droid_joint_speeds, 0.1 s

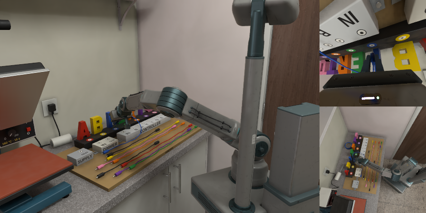R joints 97 -57 113 87 62 22 -8, 642 429 101, 77 15 -62, -19 98 1, 12. Torso joints 491. Base. Camera -652 690 568, 89 -36 -29, -38 -92 -2

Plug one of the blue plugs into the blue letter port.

[0.02, 0.00, 0.04, 0.01, 0.02, -0.03, -0.03, 1.00, 0.000, 0.000, 0.000, 0.00]
